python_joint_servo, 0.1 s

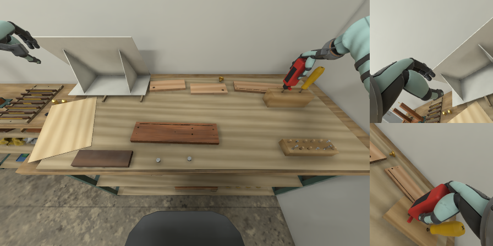R joints 72 64 -26 52 93 -87 23, 666 -476 182, 0 1 -100, 100 0 0, 41, tips 13 13 105, 18 67 105, 3 66 105. L joints 64 106 -37 116 70 -69 87, 551 431 316, 50 17 -85, -81 -27 -52, 34, tips 13 -16 105, 18 -62 105, 4 -63 105. Torso joints 206. Base. Head 0 42. Camera 164 1 480, 62 0 -79, 0 -100 0
right.servo_j([1.251, 1.108, -0.451, 0.915, 1.619, -1.526, 0.393])
right.gripper.move(0.041)
right.move_thumb(0.013, 0.013, 0.105)
right.move_index(0.018, 0.067, 0.105)
right.move_middle(0.003, 0.066, 0.105)
left.servo_j([1.110, 1.850, -0.653, 2.031, 1.224, -1.196, 1.515])
left.gripper.move(0.034)
left.move_thumb(0.013, -0.016, 0.105)
left.move_index(0.018, -0.062, 0.105)
left.move_middle(0.004, -0.063, 0.105)
torso.move(0.206)
base.move(0.000, 0.000, 0.000)
head.move(-0.001, 0.732)

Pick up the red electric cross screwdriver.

right.servo_j([1.250, 1.107, -0.452, 0.912, 1.616, -1.523, 0.391])
right.gripper.move(0.037)
right.move_thumb(0.013, 0.015, 0.105)
right.move_index(0.018, 0.066, 0.105)
right.move_middle(0.003, 0.063, 0.105)
left.servo_j([1.111, 1.848, -0.653, 2.030, 1.225, -1.199, 1.514])
left.move_middle(0.004, -0.062, 0.105)
